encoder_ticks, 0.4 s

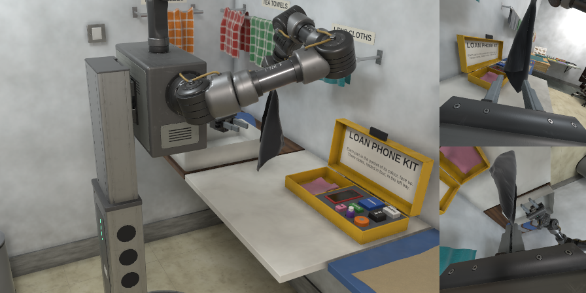R joints 110 25 -78 117 -67 14 115, 456 -13 1196, 11 53 -84, -98 20 0, 2. L joints 58 63 -111 123 24 15 -129, 417 146 987, 34 -94 -4, -94 -34 0, 40. Torso joints 770. Base. Camera -403 -1389 1648, 39 83 -39, 90 -43 1
3296,2338,1159,3385,1287,2207,3353,2,2713,2765,787,3446,2318,2216,580,40,770,0,0,2048

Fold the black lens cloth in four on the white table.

3333,2313,1137,3407,1252,2139,3549,0,2662,2747,795,3504,2386,2092,522,40,771,0,0,2048
